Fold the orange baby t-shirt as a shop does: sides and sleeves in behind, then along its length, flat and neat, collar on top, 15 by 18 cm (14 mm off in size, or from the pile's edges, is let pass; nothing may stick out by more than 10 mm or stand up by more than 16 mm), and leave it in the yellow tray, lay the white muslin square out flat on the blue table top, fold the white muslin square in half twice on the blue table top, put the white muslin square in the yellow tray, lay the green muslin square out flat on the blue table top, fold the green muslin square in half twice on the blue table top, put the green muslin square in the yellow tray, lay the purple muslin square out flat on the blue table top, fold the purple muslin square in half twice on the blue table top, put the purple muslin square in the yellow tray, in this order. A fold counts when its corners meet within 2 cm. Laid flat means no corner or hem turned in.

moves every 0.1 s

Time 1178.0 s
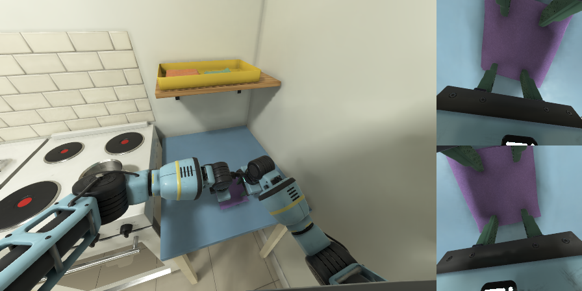C540 R526647347479595523474472592047e573617269 L503647342502595530526528408046e433577297 E497540

R503501490504500501500 L503502489504500501500
R504500489505500501503 L503501487504500501503
R504500487505500501500 L503501486505500502500
R505500486505500502500 L503501486506500502500e502499500
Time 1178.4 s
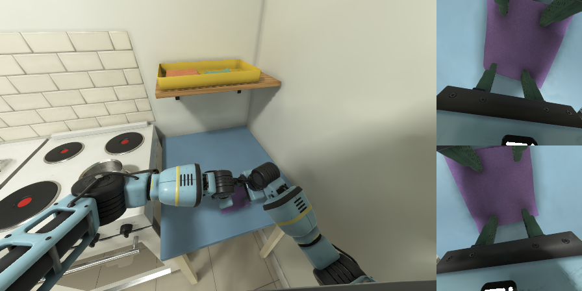C540 R528646342478593530474465590049e576620263 L505646337501593536526535410049e432578297 E497540

R505500485506500502500 L504501485506500502500
R505500485506500502504 L504501485506500502504
R504500484506500502500 L505501484507500502500
R505500484507500502500 L505501483507500503503
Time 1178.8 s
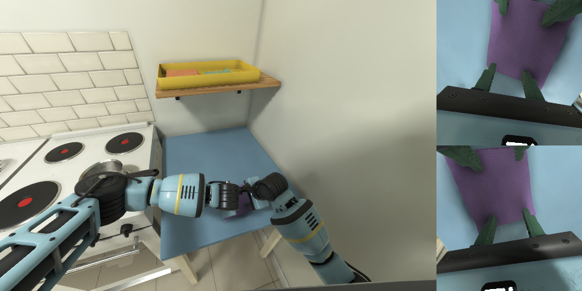C540 R529646336475589538475456586053e581623254 L506645332498589545525544414052e433578297 E497540

R505500484507501502500 L505501482507500503500
R505500484507501502504 L504501483507500502503
R505500484507500502500e509505473 L504501483506500502500
R505500484506500502503e509504473 L504501483506500502503
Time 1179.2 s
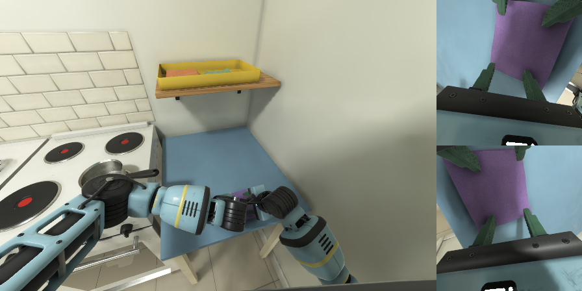C540 R531645330473584546477447582056e586626243 L508644326496585553524552418056e436580296 E497540

R505500485506500502500e509502475 L504501484506500502500
R505501486505500501500e509501476 L504501485505500502500
R505501486505500501500 L504501486504500502500
R505501487504500501503 L504501486504500502504
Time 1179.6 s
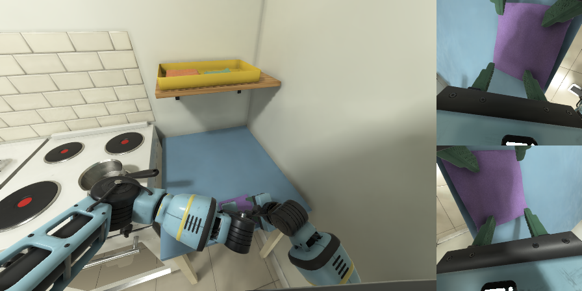C540 R533644323470579554478439576058e590626233 L510644318494579560522560423058e440581295 E497540

R504501489503500501500 L503501488504500502500
R503501490503500501500 L503502489503500501500
R503501491503500501500 L502502491503500501500
R503502493502500501500 L501502493
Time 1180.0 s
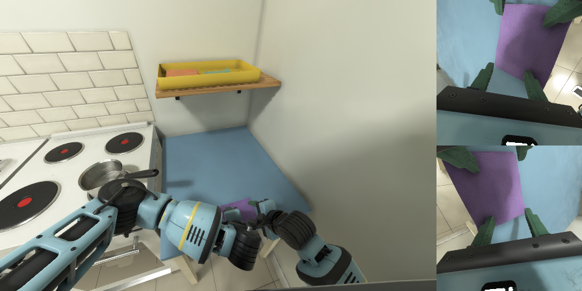C540 R534643319469575558479435573060e593625226 L511643314492576565521565427061e443583295 E497540

R502502496 L501503495
R501502498500500500503
hold
R500503500
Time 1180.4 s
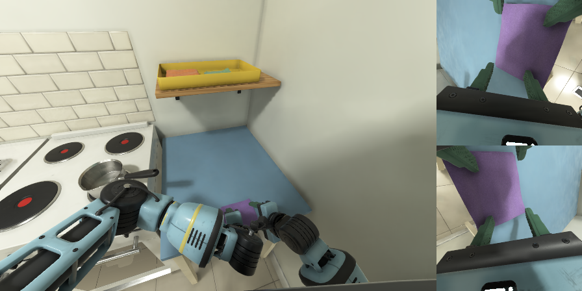C540 R535643318469574559479434572062e593625225 L512643313492575566521565427060e444583294 E497540

hold
hold
R500501500 L499500499500500500500
R500498499 L499498499
R500495499 L500496500e502494502
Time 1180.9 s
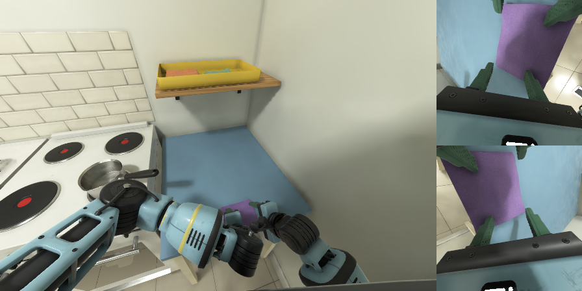C540 R534642318469575559479434573063e593625225 L511642312492575566521565427062e443583294 E497540

R500493500 L501494500e502493503
R501493499501500500500 L501493499501500501500
R501494498 L500493498
R501494498 L500493498
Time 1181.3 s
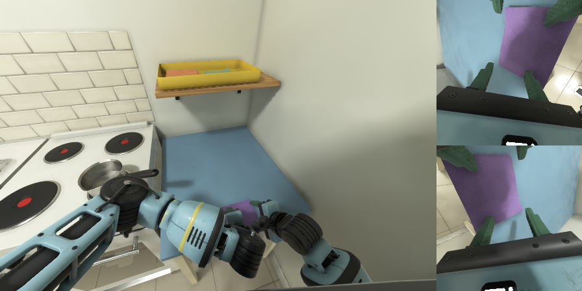C540 R535639317469574559479434572063e594625225 L512639312492574566520566428062e444581295 E497540

R501495497501500501500 L501496497501500500500
R501496493 L502497493
R503497489501500500500 L503497489501500500500
R504498486502500500500 L504498486502500501500
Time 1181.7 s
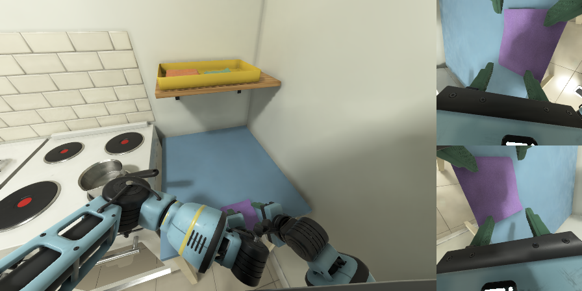C540 R536637314468573561480432571063e595624223 L513638309492573567520568429062e445581295 E497540

R505499484 L505499484
R505500484502500501500e505496478 L505499483502500501500
R504501485503500501500 L504500484502500501500
R504505486503500501500 L504504486503500501500
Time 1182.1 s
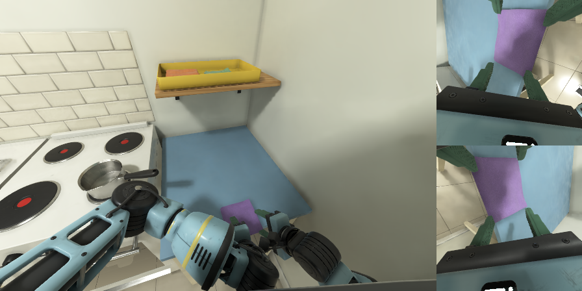C540 R537637307467570563481429568063e598622213 L515637302491571570519570431062e450583293 E497540

R504508487504500501500 L504508488504500501500
R504512488504500501500 L503512489504500501500
R503514490504500501500 L503514490504500501500
R501514494504500501500 L502513493504500501500
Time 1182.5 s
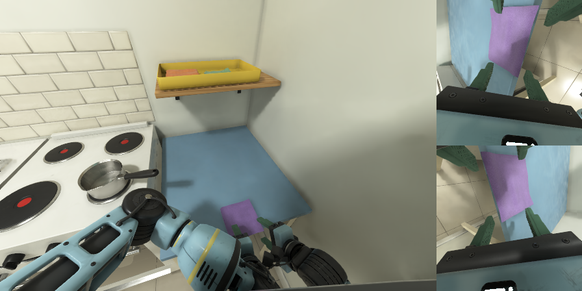C540 R539642303466566567482425564063e601619204 L516642297490566574518575436062e455587290 E497540

R501513497503500501500 L501513497503500501500
R500512499502500501500 L500512499503500501500
R500512501502500500497 L500512500e504503497
R499512501502500500500 L500512499502500500500e504502497
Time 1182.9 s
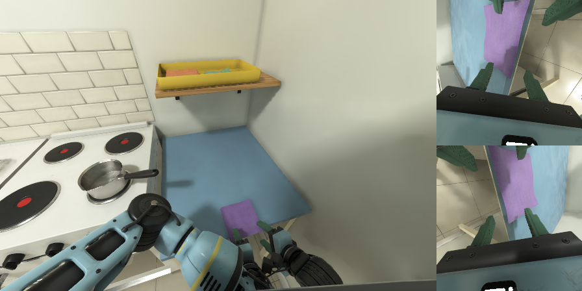C540 R539647302466563569482423561060e600618200 L516647297489564576517577439062e457590288 E497540

R499512501502500501500 L500511500502500500497
R500510502502500501500 L500510500502500501500
R500509502502500500493 L500509501502500501494
R499508503502500500500 L499508502
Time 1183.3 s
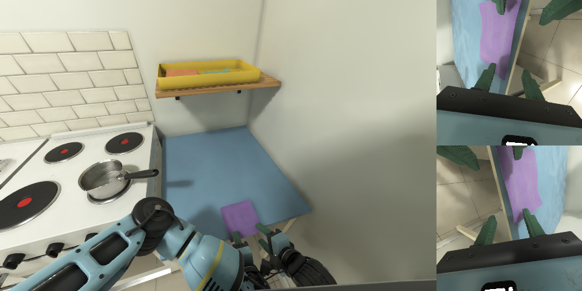C540 R539651303465561571483421559053e599618199 L516651297488561579517579441053e459591287 E497540

R498507504502500501493 L498507503501500500493
R499505504 L498506504502500500500
R499504504502500500495 L499504504502500501495
L500502503
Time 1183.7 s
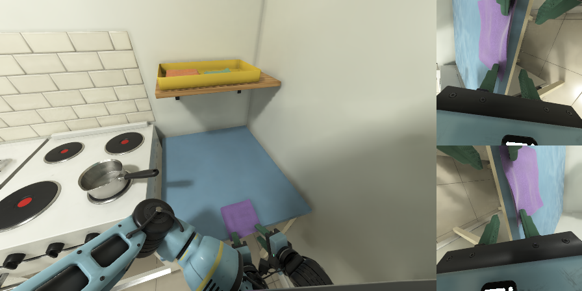C540 R538654305465558573484419556041e598618199 L515654299487558580516581444041e459592286 E497540

R500501501501500500496 L500502501501501500496
R500501500
R501502499500500501496 L500502500500500500496
R501501498 L500501500
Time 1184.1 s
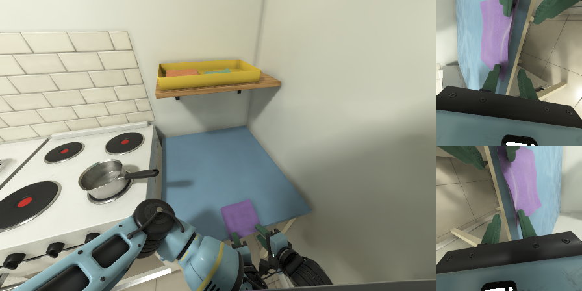C540 R538653305464556574485418555035e598618199 L515653299488556582516582445036e459592286 E497540

R501501497499500500497 L500501499499500500496
R501500497 L500500499
R501500497 L500500499
hold
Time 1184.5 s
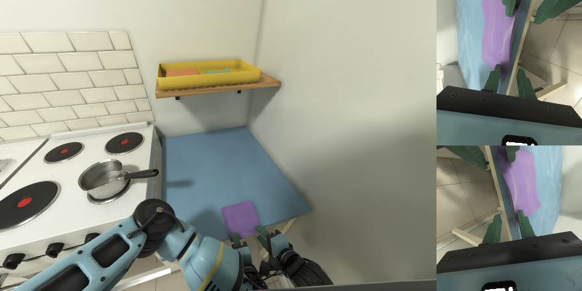C540 R538653304464557574484418555032e599618198 L515653299488557582516582445032e459592286 E497540

R501501500500500500500
hold
hold
R500500500500501500496 L500500501500500500496
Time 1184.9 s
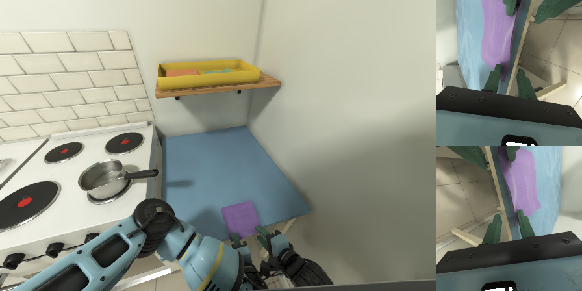C540 R538653304464556574484418555032e599618198 L515653299488557581516582445031e459592286 E497540

R500499501500501500489 L500499501500500500489
R499498502 L500499501
R500499502499500500492 L500500502498500500491
R499497503 L499499503499500500500
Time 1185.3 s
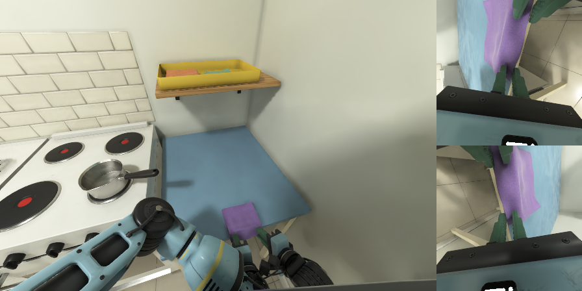C540 R538652305465557574485418555013e598618198 L515651300488557581516582445013e459592287 E497540

R499496504500500500494 L498499504499500500494
R499495504 L498497504
R499495503500500500497 L498496505500500500497
R499496503 L499497504
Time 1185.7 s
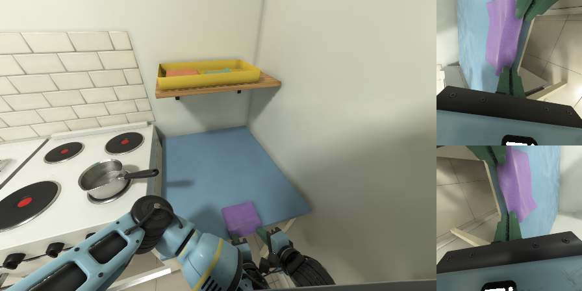C540 R538650306465557574485418555003e598618199 L515650300488557581515582445004e458591287 E497540

R499497502 L499497503
R500497501 L499497502
R500498501
L500499500500500500490
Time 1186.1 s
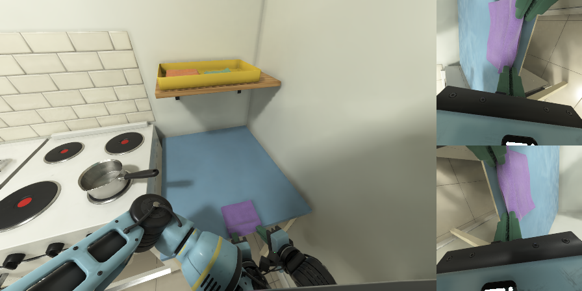C540 R538649306465557574485418555003e598618200 L515649301488557581516582445003e458590288 E497540

hold
hold
hold
R499494502 L499494502
R499488504 L499488504
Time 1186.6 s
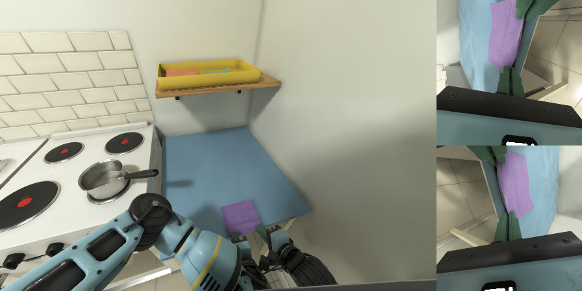C540 R538647307465557574485418555003e598619200 L515647301488557581516582445003e457590288 E497540

R498484506 L498485507
R498484507e498504509 L498484508
R497483509499500499500e497505514 L498483509499500500500e495486509
R497483511497500499500e497506519 L497483510497500499500
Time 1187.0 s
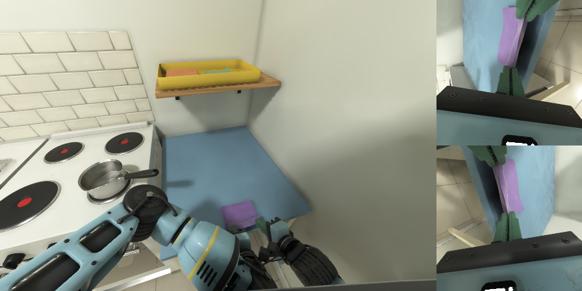C540 R537640310465558574484419556003e598620204 L514640305488558580516581444003e455585292 E497540

R496482513495500499500e496508526 L496482513496500499500
R495482515494500499500e494509532 L495482515494500499500
R494480516494500498500e492509537 L494481516494500498500
R494478517494499498500e491508540 L494479518495500498500
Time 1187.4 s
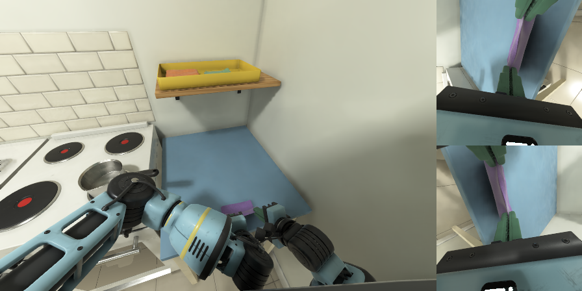C540 R535632316466564569482424562003e595624217 L511632311490565576518576437003e449578296 E497540

R493478519e490506538 L493478519497500499500
R493477521499500500500 L493477521
R492476523 L493476522
R492476524501500501500 L492476524501500501500
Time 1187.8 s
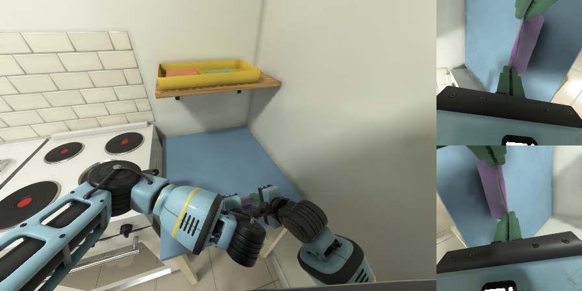C540 R532622325466566567482425564003e591625234 L509622320490566574518575436003e442571299 E497540

R491475525502500501500 L491475526503500501500
R491474526503500501500 L490474527503500501500
R490472526504500501500 L491473527503500501500
R490471526504500501500e484494533 L491471526504500501500e489478504
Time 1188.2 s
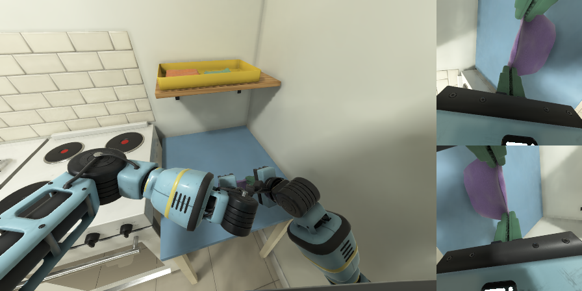C540 R528610336465562570483422560003e586624248 L505610331489563577517578439003e437563301 E497540

R491469525504500501500e484493533 L491469525504500501500e490477504
R492467524504500501500e486490532 L491467524504500501500e490477503
R492465524505500501500e487488531 L491466524505500501500
R491463524506500502500 L491464524506500501500
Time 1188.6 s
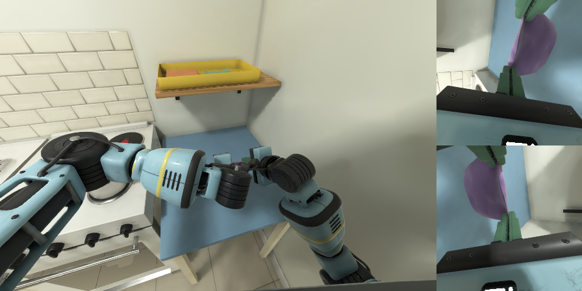C540 R524596347464557574484418555003e579620262 L501596342488557581515582445003e432554302 E497540

R491464523506500502500 L492464523506500502500
R492463522506500502500 L492462523506500502500
R492461522506500502500 L492461522506500502500
R493461521506500502500 L492461521506500501500e494477499
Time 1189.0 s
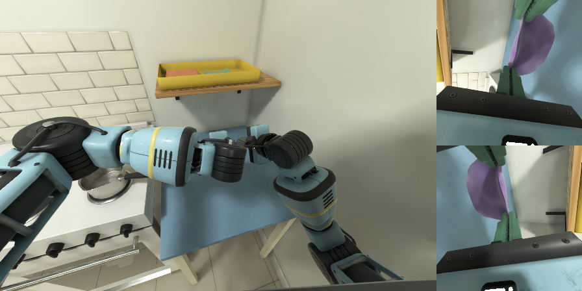C540 R520580356463549579487413548003e575613275 L497579351486549586513587452003e429545302 E497540

R493461519506500501500 L493461520506500501500
R493461518505500501500e486479525 L494461519505500501500
R494460518504500501500e486477524 L494460518504500501500
R494460517504500501500 L493460517504500501500
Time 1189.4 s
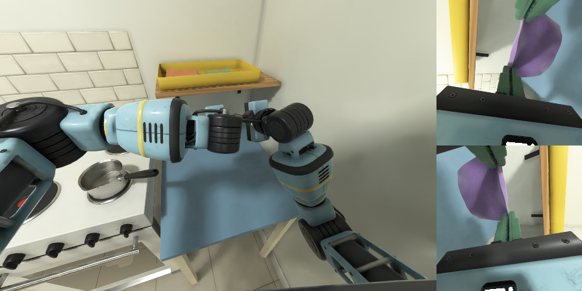C540 R518565363462544582488410542003e569604286 L495564358486544589512590458003e426536301 E497540

R495461515504500501500 L494460516504500501500
R495460514504500502500 L495460515504500501500
R495461514503500502500 L496461514503500501500
R495462514503500501500 L495463514503500501500e499480495
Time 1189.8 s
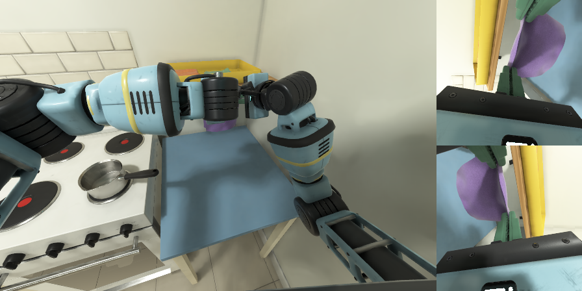C540 R515546370461538584490408537003e566592295 L492545365485539591511592462003e425528300 E497540

R495464514503500501500 L495464515503500501500
R495465514503500501500e489474514 L495465515504500501500
R496466514503501501500e489474512 L496466515503500501500
R496467515504501500500e492474511 L496468516503500501500
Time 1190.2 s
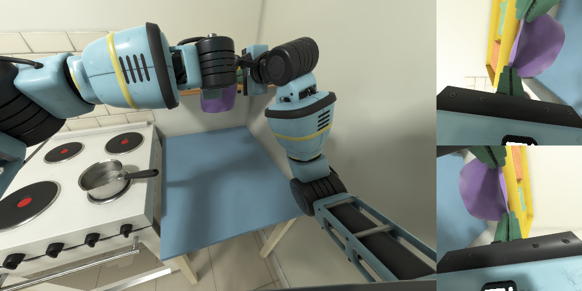C540 R514533376461535585491407534003e562581302 L491532371484535592509594466003e426521298 E497540

R496469515504500501500e493474510 L496469516503501501500
R496472515503500501500 L496472516503502500500
R497472514502501501500 L496473516503502500500
R497473514502501501500 L496475515503503500500
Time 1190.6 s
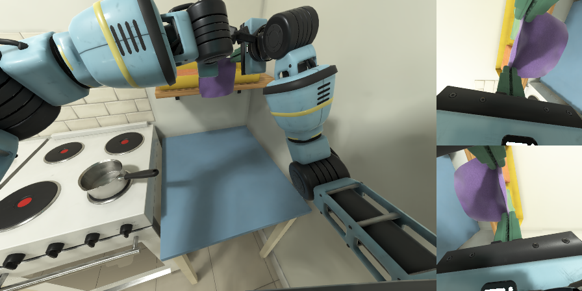C540 R512520382461531587492405530003e559570305 L489520378486532594508595469003e427517297 E497540

R497475513502501501500 L497476514503503500500
R497477513503501501500 L497477514502503500500
R498479512 L498479514502503501500
R498481512502501500500 L498481513502503501500
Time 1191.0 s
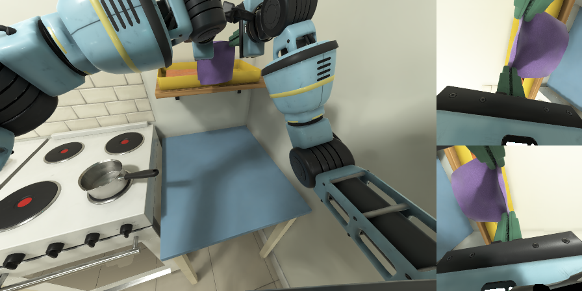C540 R511509389462528588493404528003e557560307 L487509385490528595506596472003e428515296 E497540

R498482511502502501500 L498483512502503500500
R498484510 L498484511502503500500
R499485508501501500500 L498486510
R499487507501501500500 L499488509501502500500
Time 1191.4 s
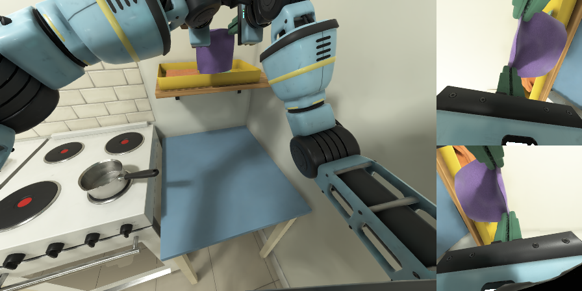C540 R510503392464526589494404526003e555552308 L487503389493527596505596474003e430514295 E497540

R500493505 L500493505
R500498502
hold
hold
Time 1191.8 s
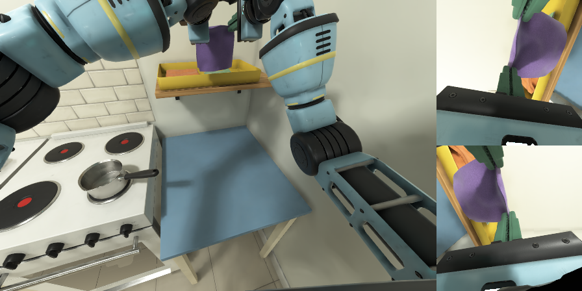C540 R510501394464526590495403526003e555550308 L487501390495526596505596474003e431513295 E497540

hold
hold
hold
hold
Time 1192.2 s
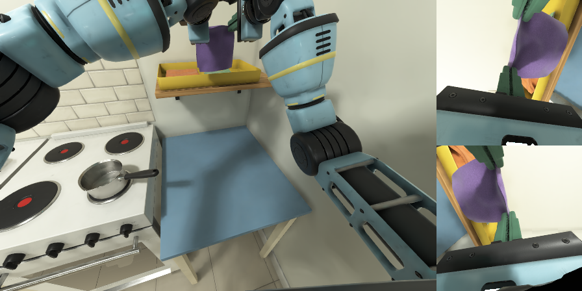C540 R510501394464526590495403526003e555550308 L487501390495526596505596474003e430513295 E497540

hold
hold
hold
hold
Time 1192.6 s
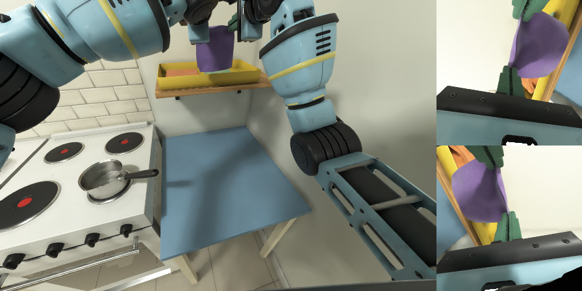C540 R510501394464526590495403526003e555550308 L487501390495526596505596474003e430513295 E497540

hold
hold
L500499500
hold
